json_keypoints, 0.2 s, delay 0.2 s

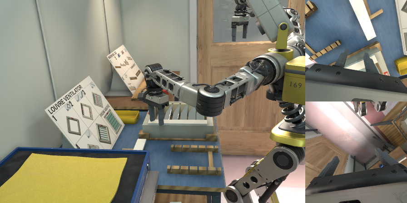R 381 -269 346, 0 0 -100, 0 100 0, 110. L 329 486 118, 0 0 -100, 99 -10 0, 47. Base. Camera -426 1225 609, 67 -65 -36, -71 -70 -6
{"right": {"points": [380.7, -269.5, 466.3, 380.7, -334.4, 346.2, 380.7, -204.4, 346.3]}, "left": {"points": [328.6, 485.9, 237.9, 362.2, 482.5, 118.0, 295.6, 489.2, 117.8]}, "base": [0.0, 0.0, 0.000]}

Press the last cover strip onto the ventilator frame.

{"left": {"points": [335.9, 525.0, 232.8, 369.3, 532.5, 113.0, 303.8, 518.6, 112.6]}}
